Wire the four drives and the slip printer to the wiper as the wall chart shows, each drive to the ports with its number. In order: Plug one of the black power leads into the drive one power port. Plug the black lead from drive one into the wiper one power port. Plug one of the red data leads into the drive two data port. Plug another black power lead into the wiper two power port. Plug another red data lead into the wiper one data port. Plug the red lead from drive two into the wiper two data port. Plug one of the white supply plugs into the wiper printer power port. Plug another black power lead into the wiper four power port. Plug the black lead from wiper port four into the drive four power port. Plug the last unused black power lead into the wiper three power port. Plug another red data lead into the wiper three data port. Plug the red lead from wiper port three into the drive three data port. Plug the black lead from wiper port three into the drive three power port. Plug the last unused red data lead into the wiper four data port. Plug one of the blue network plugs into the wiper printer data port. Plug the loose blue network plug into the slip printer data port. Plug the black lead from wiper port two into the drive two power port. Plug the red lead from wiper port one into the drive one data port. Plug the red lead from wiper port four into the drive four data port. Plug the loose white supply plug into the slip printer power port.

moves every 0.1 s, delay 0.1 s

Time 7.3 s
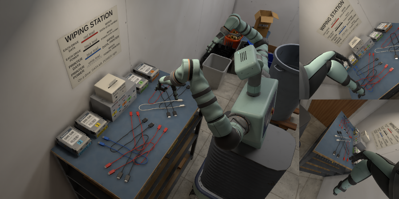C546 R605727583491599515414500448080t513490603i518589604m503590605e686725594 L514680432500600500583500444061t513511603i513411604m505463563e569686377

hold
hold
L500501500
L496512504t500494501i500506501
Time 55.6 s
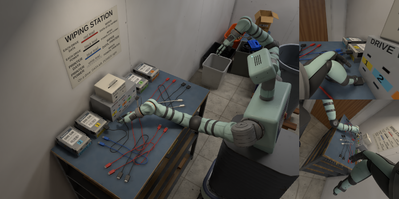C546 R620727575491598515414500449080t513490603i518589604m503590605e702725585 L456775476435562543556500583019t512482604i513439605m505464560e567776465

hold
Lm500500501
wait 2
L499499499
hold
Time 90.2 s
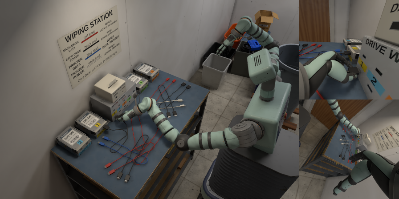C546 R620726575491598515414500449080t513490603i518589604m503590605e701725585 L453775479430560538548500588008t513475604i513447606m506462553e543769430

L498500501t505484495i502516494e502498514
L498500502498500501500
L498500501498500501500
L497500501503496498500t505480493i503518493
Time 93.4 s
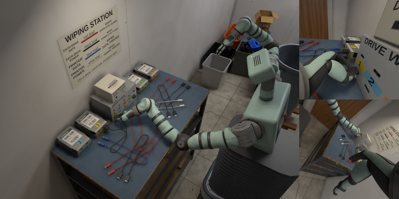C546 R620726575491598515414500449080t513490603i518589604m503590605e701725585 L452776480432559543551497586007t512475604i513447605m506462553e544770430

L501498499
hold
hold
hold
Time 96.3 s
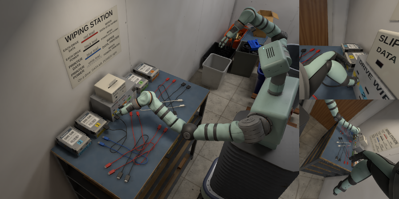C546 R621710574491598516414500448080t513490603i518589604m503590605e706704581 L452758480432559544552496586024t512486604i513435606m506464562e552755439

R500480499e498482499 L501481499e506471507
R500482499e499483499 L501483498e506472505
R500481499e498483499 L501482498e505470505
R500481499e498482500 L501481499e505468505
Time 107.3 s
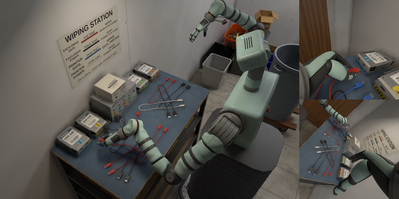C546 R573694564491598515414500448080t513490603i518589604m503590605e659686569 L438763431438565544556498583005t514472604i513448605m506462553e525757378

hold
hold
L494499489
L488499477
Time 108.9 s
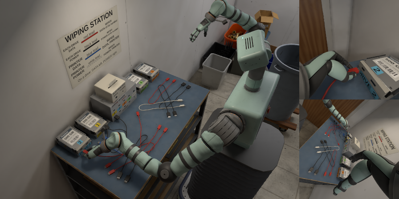C546 R573694564491598515414500448080t513490603i518589604m503590605e659686569 L417773419438565544556498583005t514472604i513449605m506462553e518748377

L497499500499507503500
L495499499498513506500
L495498500498511505500t500490497i501509497
L496498500t501488496i502511496
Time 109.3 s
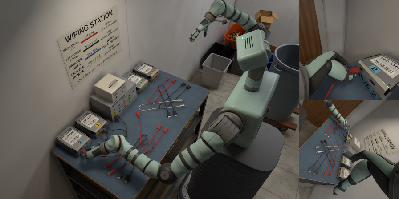C546 R573694564491598515414500448080t513490603i518589604m503590605e659686569 L415773420441563550566503575005t514473604i513449605m506462553e518746373

L497499500t500491497i501508498
L499499500500499500500
L499498500500496500500
L499498499501494500500t501489497i502511497
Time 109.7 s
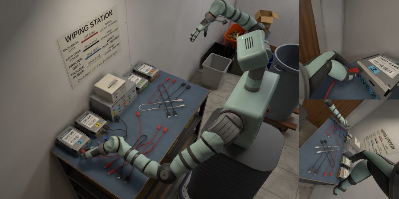C546 R573694564491598515414500448080t513490603i518589604m503590605e659686569 L413773420440563549565503576005t513472604i513448605m506462553e517747375

L500499500500492500500t502487496i502513496
L501499501500491500500t503485495i503515494
L501499503500491500500t504483493i503516493
L500499504500493500500t504481492i503518492
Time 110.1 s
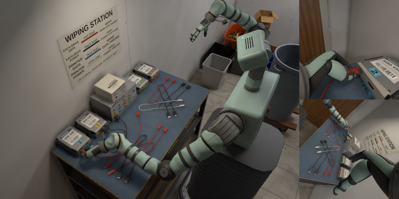C546 R573694564491598515414500448080t513490603i518589604m503590605e659686569 L414773420434563541555503583004t512472604i514449605m506462553e517749380

L500499503500496500500t504480492
L500499501i503519492
hold
hold
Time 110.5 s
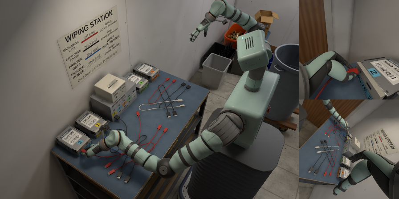C546 R573694564491598515414500448080t513490603i518589604m503590605e659686569 L414773421433563539552503585003t512471604i514449605m506462553e517749382

L501501501507495507500
L501502503514491512500e511517513
L500502503513492507500e510516518
L499500502508494501500t506481493e505509519
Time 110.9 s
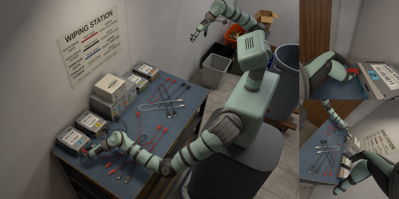C546 R573694564491598515414500448080t513490603i518589604m503590605e659686569 L414773421424550541544495590003t511471603i515449605m506462553e520755386

L498499502501499501500
L498499503496502503500
L498500502499500501500
L497500502504497498500t507481493
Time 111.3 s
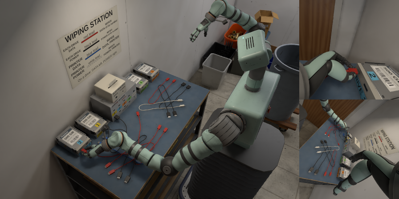C546 R573694564491598515414500448080t513490603i518589604m503590605e659686569 L414773421423549540543496590003t512471603i515449605m506462553e521756388

L497499502504498498500
hold
hold
Lt502481492i501520491
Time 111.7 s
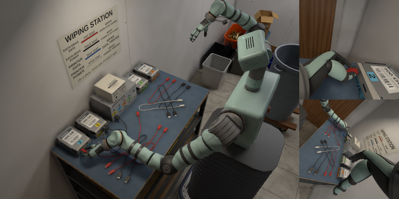C546 R573694564491598515414500448080t513490603i518589604m503590605e658686569 L414773422423550540542492591003t512471604i516449605m506462553e521756389

Lt503477490i502524489
L498500502502500501500t505467482i503533480
L498501501504499502500i502525483e502503505
Lt506479488i503517488
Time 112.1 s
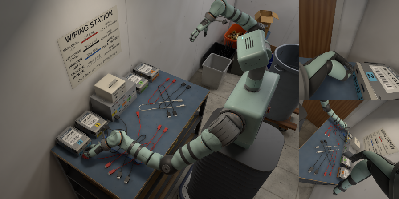C546 R573694564491598515414500449080t513490603i518589604m503590605e659686569 L412774423422547541541490590000t509454597i517469596m506462553e521756390

L501499499503500501500t507485491i502511493e503504506
L501498499503499500500t504512508i497484510m500502510
Lt504512508
Li497488507
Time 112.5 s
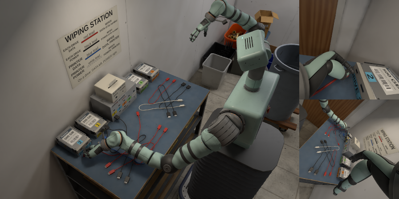C546 R573694564491598515414500448080t513490603i518589604m503590605e659686569 L413774423421546542540487591000t508456600i516465601m506464559e522757392

Lt505509504i498493504
Lt506507504
Lt506507502i499495502m499500500
Lt506506502i500496502m500500498
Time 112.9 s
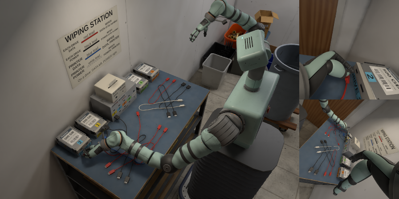C546 R573694564491598515414500448080t513490603i518589604m503590605e659686569 L412774423421546542540487591000t507458601i515463603m505464562e522757392

Lt505504502m500500497
L506497496t505506502i500494502m500500498
L514494491t504513503i499487503m500500501
L522491485t504520503i499479504
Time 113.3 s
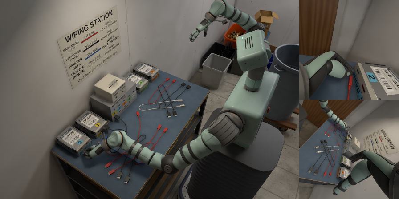C546 R573694564491598515414500448080t513490603i518589604m503590605e659686569 L415773421421546541540487591000t507459601i516463603m505464560e524759390

L529489480t503522503i499477504m500500503
L533487478t503516501i499484501e524512476
L533487478t501508500e524510475
L529489480t501503500i499498499
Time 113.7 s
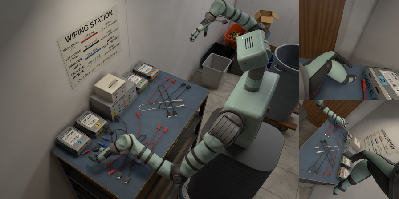C546 R573694564491598515414500448080t513490603i518589604m503590605e659686569 L429768412421546542540487591015t511480604i514441606m505464563e535765379

L522492484
L514494490i499500500
Lt502500501i499500500
Lt501500501
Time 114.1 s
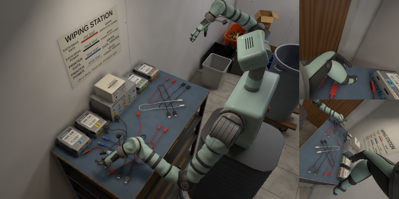C546 R573694564491598515414500448080t513490603i518589604m503590605e659686569 L435766407421546542540487591017t512481604i513440605m505464563e540767375

hold
hold
L496499504497502496500t501496499i500503499
L490499509493505492500t501489498i501510498m500500498
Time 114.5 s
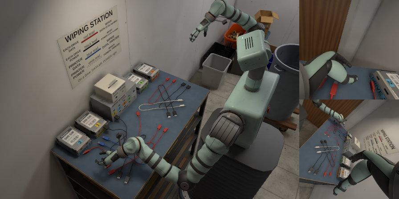C546 R573694564491598515414500448080t513490603i518589604m503590605e659686569 L434766408423548542541488590016t512481605i513441605m505464563e539766376

L486500512490507489500t500495499i500504499m500500499e475486506
L484500513488508486500t501489498i501510498m500500498e471483508
L484499512487508486500t500504501i499496501m500500501
L486499512487508487500t500505501
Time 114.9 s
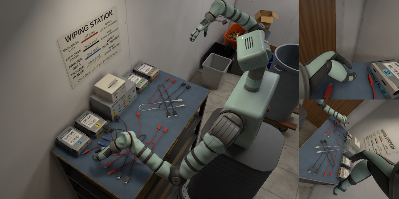C546 R573694564491598515414500448080t513490603i518589604m503590605e659686569 L427768414441571538551496586005t513473604i513447604m505464561e527760380

L488499511489507490500
L490499509492505493500
L494498505496503496500
hold
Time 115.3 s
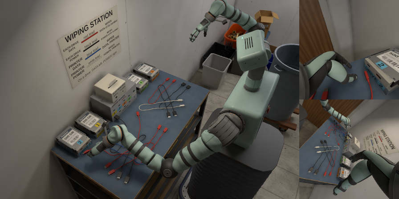C546 R573694564491598515414500448080t513490603i518589604m503590605e659686569 L423768418450580534556500583013t513478604i513443605m505464562e520754385

hold
hold
hold
L496502503t500497500i500502500
L491506506t500495500i500504500
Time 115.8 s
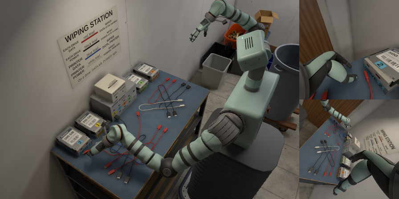C546 R573694564491598515414500448080t513490603i518589604m503590605e659686569 L423769418451580534556500583012t513478604i513443605m505464562e520754386

L490506507t500495500i500504500
L491506508t500496500i500504500
L490506508t500496500i500504500
L490506507t500496500i501504500
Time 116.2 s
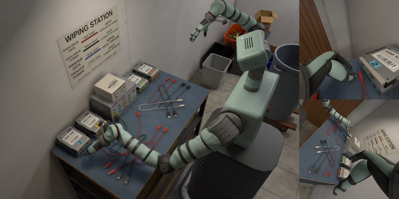C546 R573694564491598515414500448080t513490603i518589604m503590605e659686569 L418772422451580534556500583005t513473604i513448605m505464562e517752390

L491506507t500496500i501505500
L491506507t500496500i501505500
L493508505t499496500i500505500
L496510503t499496500i500505500
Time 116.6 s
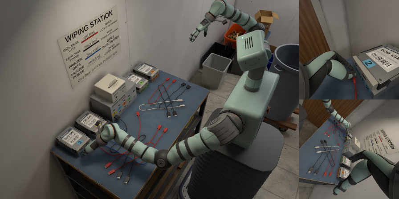C546 R573694564491598515414500448080t513490603i518589604m503590605e659686569 L413776425451580534556500583000t513469605i514453605m505464562e514749394

L499512500t499495500i500505500
L502512498t500497500i500503500e500499499
L507512496t501488495i502511495m500500499
L510512493t503474487i505525486m500500497
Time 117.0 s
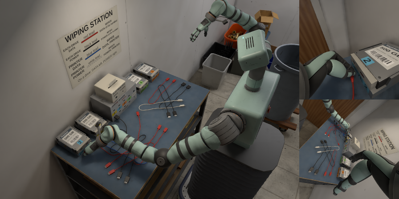C546 R574694564491598515414500448080t513490603i518589604m503590605e659685569 L414778425449579534556501583000t515466605i514457606m505464562e514749394

L509507493t504462475i508536473
L505501496t502462476i508535474m500500497
L500493499m500500497
L499485500t497470479i507531476
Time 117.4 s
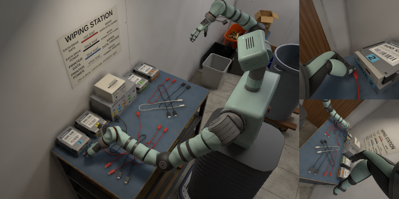C546 R573694564491598515414500448080t513490603i518589604m503590605e658686569 L416778424450580534556500583000t524454600i516467601m505464559e516751392

L503482498t495476483i506525480m500500497
L507483496
L508484495m500500497
L507486495
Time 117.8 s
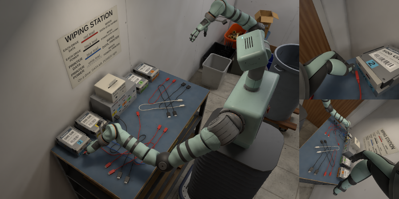C546 R573694564491598515414500448080t513490603i518589604m503590605e659686569 L418770422450580534556500583000t524452599i516467601m505463555e517751390

L504492497m500500498
Lt494481487i505523482m500500498
Lt493487494i503517488m500500498
Lt492494499i501510493m500500498
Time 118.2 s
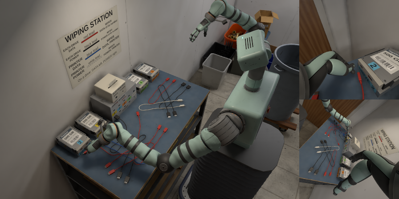C546 R573694564491598515414500448080t513490603i518589604m503590605e659686569 L418770422451580534556500583000t524454600i516467601m505463553e517751390

Lt491500503i499503497m500500498
Lt491506503i498495499m500499498
L501499498t490506503i496496500m500499500
L501499498t488505502i494495501m500499503
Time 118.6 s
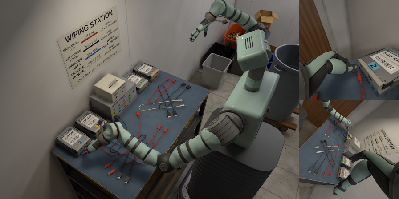C546 R573694564491598515414500448080t513490603i518589604m503590605e659686569 L419770422450580534556500583000t525456603i516464601m505463551e517752390

Lt491505502m500500505
Lt493504502i496498500
hold
Lt494505502m500500502
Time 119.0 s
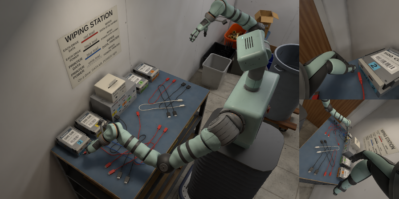C546 R573694564491598515414500448080t513490603i518589604m503590605e659686569 L419770422450580534556500583000t524456603i515462601m505463556e517752390

L500499503t496506502i495498501
L497501509t495511503i494493502m500500502
L494504513t495516504i493489502m500500502
L494507513t496517503i493488501
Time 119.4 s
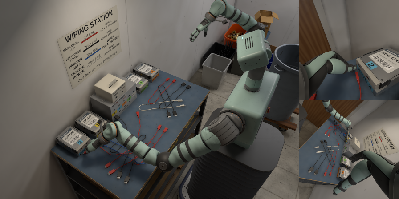C546 R573694564491598515414500448080t513490603i518589604m503590605e659686569 L417771425450580534556500583000t523461605i514457603m505463558e516750393

L495509510m500500502
L496511506t497505500m500500502e496496505
L498510503t496501499
L500504500t496500499m500500502
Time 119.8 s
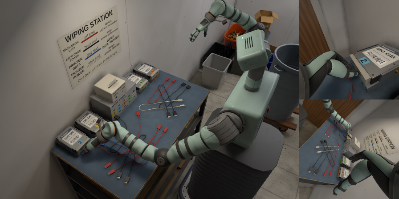C546 R573694564491598515414500448080t513490603i518589604m503590605e659686569 L415776429450580534556500583005t517472606i513448604m506463560e514749395

Lt496499498
Lt497500499
Lm500500501
L500500500t499500500
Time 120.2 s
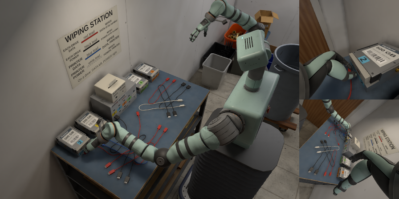C546 R573694564491598515414500448080t513490603i518589604m503590605e659686569 L415776429450580534556500583004t514472605i513447604m506463561e514749395

L500504502i495501499m500501501
L500505502
L500504500
L502503498
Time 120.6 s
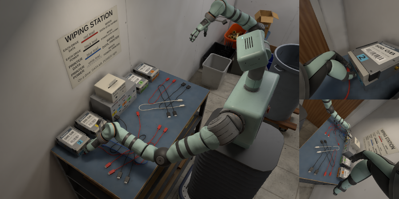C546 R573694564491598515414500448080t513490603i518589604m503590605e659686569 L414779429450580534556500583004t514472605i513447604m506464562e514749396

L505501497t499500500
L507499496
L507498495
L503500497
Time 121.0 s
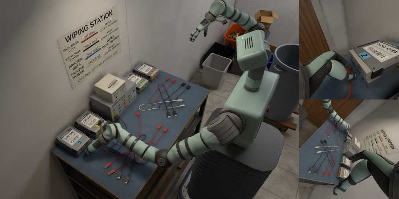C546 R573694564491598515414500448080t513490603i518589604m503590605e659686569 L417779428450580534556500583004t513472605i513447604m506464562e516751394

L497501501
L495503503
L497505502
L501504500
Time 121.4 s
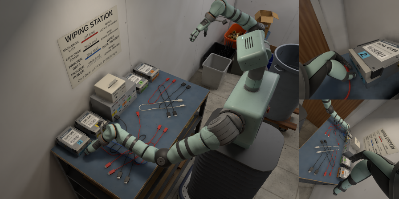C546 R573694564491598515414500448080t513490603i518589604m503590605e659686569 L415781429450580534556500583004t513472605i513448604m506464562e515750396

L506503497
L509503494i495502500
L510503492
L510499492i495502499
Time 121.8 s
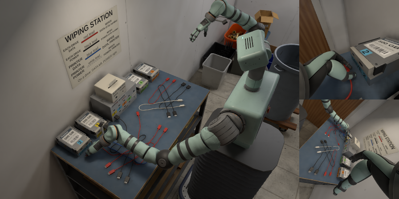C546 R573694564491598515414500448080t513490603i518589604m503590605e659686569 L418782427450580534556500583003t513472605i513448605m506464562e517753394

L511499492
L509497494i497502499
L504492497i497502500e500499496
L502485498i498501500e497497497
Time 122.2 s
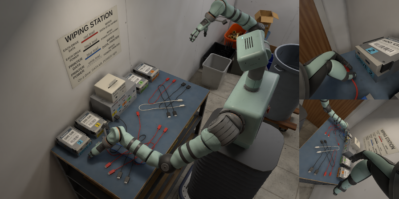C546 R573694564491598515414500448080t513490603i518589604m503590605e659686569 L421781425450580534556500583003t513472605i513449605m506464562e519754390

L504478498e498498498
L507476496e500499497
L509475494i499500500
L508481494
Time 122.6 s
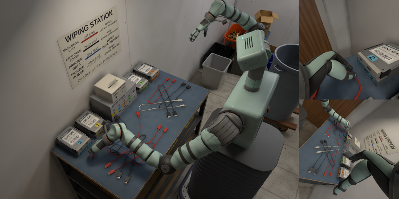C546 R573694564491598515414500448080t513490603i518589604m503590605e659686569 L423771424450580534556500583003t513472605i513449605m506464562e520754388

L504491497
hold
hold
hold
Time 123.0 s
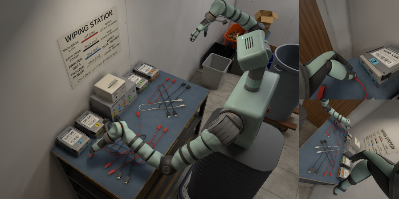C546 R573694564491598515414500448080t513490603i518589604m503590605e659686569 L424769423450580534556500583003t513472605i513449605m506464562e520755388

hold
L494505509
L488512518
L488516517
